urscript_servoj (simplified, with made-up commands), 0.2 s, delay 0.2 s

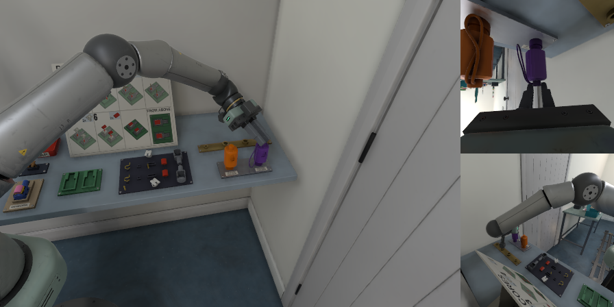R joints 29 65 -4 59 -60 78 -61, 507 -505 105, -53 -70 -47, 81 -58 -5, 15. Torso joints 353. Base. Camera -150 -444 617, 75 4 -66, 10 -99 5
servoj([0.5038, 1.1342, -0.0691, 1.0212, -1.0406, 1.3633, -1.0716])
rq_move(219)
set_torso([0.353])
set_base([0.000, 0.000, 0.0000])

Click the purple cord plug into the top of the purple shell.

servoj([0.5112, 1.1965, -0.0601, 0.8948, -1.0238, 1.4411, -1.2075])
rq_move(225)
set_base([0.000, 0.000, 0.0001])
